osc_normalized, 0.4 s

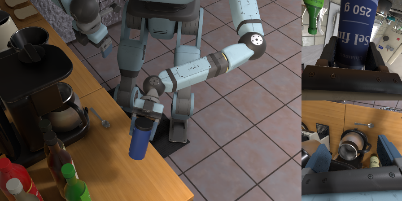R 644 -124 374, -33 -6 -94, 43 88 -20, 94. L 826 60 185, 97 -6 -22, 3 99 -14, 55. Camera 1431 190 1055, -65 -11 -76, -17 99 0

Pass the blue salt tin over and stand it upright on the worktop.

[0.000, 0.001, 0.000, 0.000, 0.000, 0.000, -1.00, 0.360, 0.187, -0.333, 0.148, 0.360, 0.185, 0.04]
